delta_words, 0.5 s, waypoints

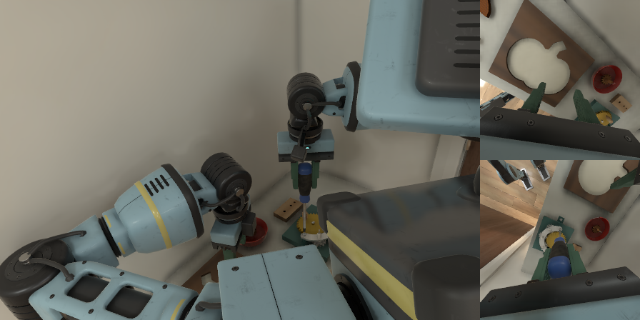R 97 496 629, 0 100 1, -100 0 5, 29. L -63 578 517, -1 100 9, 28 -9 96, 54. Base. Camera 695, -5 56 83, 100 9 0

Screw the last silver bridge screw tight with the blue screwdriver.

R right 1 down 9 near 1 cw 37 tipleft 1 close 29 L right 0 B500500500
